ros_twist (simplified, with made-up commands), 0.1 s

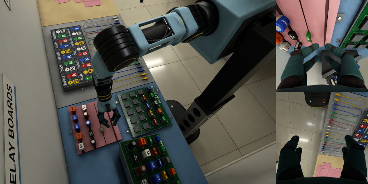R 460 84 1183, 0 0 -100, 0 100 0, 112, tips 19 -66 131, 19 66 131, -19 66 131, -19 -66 131. L 67 544 888, -49 12 -86, -21 -98 -1, 14, tips 19 15 131, 19 -15 131, -19 -15 131, -19 15 131. Base. Camera -223 670 1684, 39 -36 -85, -55 -83 10

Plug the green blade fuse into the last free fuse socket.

right_twist: {linear: {x: 0.000, y: 0.000, z: 0.000}, angular: {x: 0.00, y: 0.00, z: 0.00}}
right_gripper: {position: 0.112}
right_thumb: {thumb_x: 0.000, thumb_y: 0.000, thumb_z: 0.000}
right_index: {index_x: 0.000, index_y: 0.000, index_z: 0.000}
right_middle: {middle_x: 0.000, middle_y: 0.000, middle_z: 0.000}
right_ring: {ring_x: 0.000, ring_y: 0.000, ring_z: 0.000}
left_twist: {linear: {x: -0.008, y: 0.091, z: -0.071}, angular: {x: -0.04, y: -0.03, z: 0.04}}
left_gripper: {position: 0.014}
left_thumb: {thumb_x: 0.000, thumb_y: 0.000, thumb_z: 0.000}
left_index: {index_x: 0.000, index_y: 0.000, index_z: 0.000}
left_middle: {middle_x: 0.000, middle_y: 0.000, middle_z: 0.000}
left_ring: {ring_x: 0.000, ring_y: 0.000, ring_z: 0.000}
cmd_vel: {linear: {x: 0.000, y: 0.000}, angular: {z: 0.00}}
